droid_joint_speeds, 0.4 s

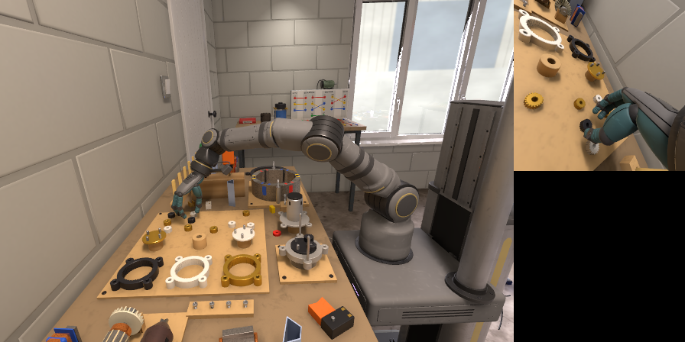R joints -15 45 -50 70 70 68 -78, 611 -49 34, 0 0 -100, 82 57 0, 28, tips 13 19 105, 20 60 105, 5 60 106. Torso joints 427. Base. Camera 418 614 383, -1 -94 -33, -100 2 -3

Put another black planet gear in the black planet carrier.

[-0.01, -0.02, 0.00, 0.02, -0.01, -0.01, 0.00, 0.65, 0.000, 0.000, 0.000, 0.000, 0.000, 0.000, 0.000, 0.000, 0.000, 0.000, 0.000, 0.000, 0.000]
